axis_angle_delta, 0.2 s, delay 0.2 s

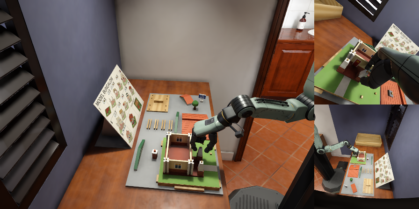R 464 214 107, 3 1 -100, 99 15 3, 15, tips 20 32 149, 20 81 150, 8 52 87, -13 49 78. Base. Camera 419 915 809, 27 -78 -57, -95 -32 -1

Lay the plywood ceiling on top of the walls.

position: 1.8 -2.2 3.9; rotation: -0.97 -0.23 0.05 0.7; gripper: 2.8; thumb: 0.0 -1.1 0.0; index: -0.1 1.0 0.0; middle: -0.1 0.0 0.3; ring: 0.0 -0.1 0.1
base: 0.0 0.0 0.0
